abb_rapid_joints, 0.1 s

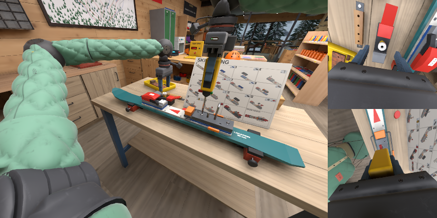R joints 120 19 -84 108 -58 95 3, 537 121 1113, 0 0 -100, 100 0 0, 42. L joints -47 117 58 113 109 -90 -46, 674 392 964, 0 0 -100, -100 0 0, 72. Torso joints 444. Base. Camera 135 52 1223, 70 45 -55, 54 -84 0
T_ROB_R: MoveAbsJ [120.2,18.5,-83.6,108.4,-58.2,95.3,3.0], vmax, fine, tool0;
T_ROB_R: g_MoveTo 41.9;
T_ROB_L: MoveAbsJ [-46.8,116.7,58.1,112.7,109.1,-89.8,-46.1], vmax, fine, tool0;
T_ROB_L: g_MoveTo 71.9;
Set_torso [443.8];
Set_base [0.0,0.0,0.0];

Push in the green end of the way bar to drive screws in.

T_ROB_R: MoveAbsJ [119.8,18.5,-83.7,108.6,-58.3,95.0,3.1], vmax, fine, tool0;
T_ROB_R: g_MoveTo 32.1;
T_ROB_L: MoveAbsJ [-46.8,116.8,58.1,112.6,109.1,-89.8,-46.1], vmax, fine, tool0;
